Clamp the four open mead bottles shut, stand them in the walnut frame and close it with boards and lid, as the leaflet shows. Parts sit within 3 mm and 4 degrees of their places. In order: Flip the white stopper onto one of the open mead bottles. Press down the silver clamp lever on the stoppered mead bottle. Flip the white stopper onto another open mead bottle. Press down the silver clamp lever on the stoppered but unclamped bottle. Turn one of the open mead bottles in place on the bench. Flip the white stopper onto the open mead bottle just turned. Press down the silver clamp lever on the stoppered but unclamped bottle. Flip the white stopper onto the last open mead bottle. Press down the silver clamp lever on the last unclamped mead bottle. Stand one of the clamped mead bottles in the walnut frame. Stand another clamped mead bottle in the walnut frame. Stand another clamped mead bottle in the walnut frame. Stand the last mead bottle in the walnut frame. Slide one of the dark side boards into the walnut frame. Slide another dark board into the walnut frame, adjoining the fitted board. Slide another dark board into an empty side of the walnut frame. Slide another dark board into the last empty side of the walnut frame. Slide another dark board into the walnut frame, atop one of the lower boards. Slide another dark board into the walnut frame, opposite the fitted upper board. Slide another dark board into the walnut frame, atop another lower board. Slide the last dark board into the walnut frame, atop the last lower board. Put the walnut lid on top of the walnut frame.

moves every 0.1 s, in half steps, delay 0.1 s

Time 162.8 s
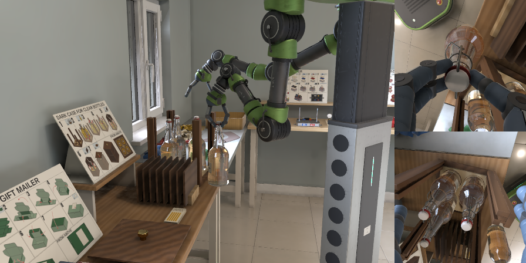C512 R502558765482598497598518494126t500425645i512574646m488574646e599522715 L523577669507600499400507499016t500516645i512483647m488483646e574570607

L526488613502532498500
L519486608502532500500
L505486597502528500500
L493486587504524499500t500470483i500524489m500521491
L476486573502520500500
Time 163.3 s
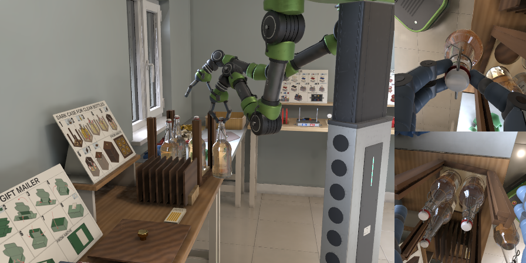C512 R502558765482598497598518494126t500425645i512574646m488574646e599522715 L526577695508600497403508524016t500516645i512483647m488483646e568566625

L462486562502518500500
L448486548502512500500
L438488538502508500500
L428488529502504502500
L425488522
